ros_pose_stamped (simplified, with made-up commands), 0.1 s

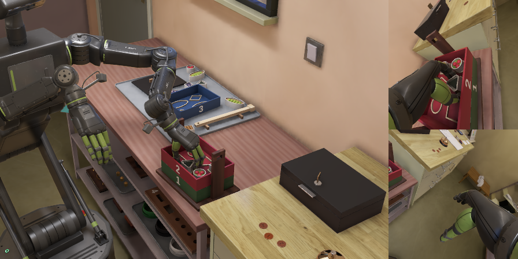R 559 -29 274, 0 0 -100, 100 0 0, 96, tips 15 -12 123, 21 106 124, 4 106 125, -13 107 122, -28 104 102. L 592 283 92, 7 3 -100, -91 -41 -7, 48, tips 16 -15 125, 24 -78 125, 6 -78 126, -10 -42 59, -22 -40 54. Base. Camera 1657 -608 1108, -64 55 -54, 65 76 0
right_pose: {position: {x: 0.5594, y: -0.0289, z: 0.2740}, orientation: {x: -0.707, y: -0.707, z: 0.001, w: 0.000}}
right_gripper: {position: 0.0960}
right_thumb: {thumb_x: 0.0149, thumb_y: -0.0120, thumb_z: 0.1231}
right_index: {index_x: 0.0211, index_y: 0.1057, index_z: 0.1242}
right_middle: {middle_x: 0.0040, middle_y: 0.1063, middle_z: 0.1253}
right_ring: {ring_x: -0.0125, ring_y: 0.1067, ring_z: 0.1216}
right_little: {little_x: -0.0281, little_y: 0.1044, little_z: 0.1022}
left_pose: {position: {x: 0.5923, y: 0.2827, z: 0.0917}, orientation: {x: -0.841, y: 0.540, z: -0.020, w: 0.030}}
left_gripper: {position: 0.0478}
left_thumb: {thumb_x: 0.0158, thumb_y: -0.0152, thumb_z: 0.1246}
left_index: {index_x: 0.0235, index_y: -0.0776, index_z: 0.1253}
left_middle: {middle_x: 0.0057, middle_y: -0.0783, middle_z: 0.1256}
left_ring: {ring_x: -0.0099, ring_y: -0.0417, ring_z: 0.0589}
left_little: {little_x: -0.0220, little_y: -0.0405, little_z: 0.0535}
base: {forward: 0.0000, left: 0.0000, turn_left: 0.000}

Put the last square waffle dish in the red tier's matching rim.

right_pose: {position: {x: 0.5595, y: -0.0291, z: 0.2739}, orientation: {x: -0.707, y: -0.707, z: 0.002, w: 0.000}}
left_pose: {position: {x: 0.5923, y: 0.2827, z: 0.1006}, orientation: {x: -0.841, y: 0.540, z: -0.021, w: 0.030}}
left_gripper: {position: 0.0476}
left_thumb: {thumb_x: 0.0152, thumb_y: -0.0153, thumb_z: 0.1246}
left_index: {index_x: 0.0236, index_y: -0.0780, index_z: 0.1253}
left_ring: {ring_x: -0.0099, ring_y: -0.0412, ring_z: 0.0630}
left_little: {little_x: -0.0214, little_y: -0.0394, little_z: 0.0567}
base: {forward: 0.0001, left: 0.0000, turn_left: 0.000}
